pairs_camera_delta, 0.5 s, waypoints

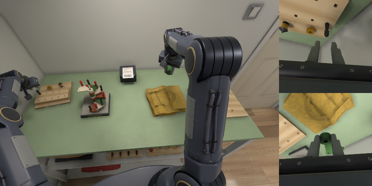R 164 -121 758, 10 50 86, -89 -35 30, 25. L -659 -36 845, -27 13 95, -89 35 -30, 25. Base. Head -15 49. Camera 727, 0 -65 -76

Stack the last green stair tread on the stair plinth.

R: position x=-146 y=+17 z=-14 rotation rx=-0.1 ry=-26.0 rz=-30.1 grip=-10 | L: position x=-4 y=+1 z=+3 rotation rx=+0.0 ry=-0.3 rz=-0.4 | base forward=+0 left=+0 turn_left=+0.0
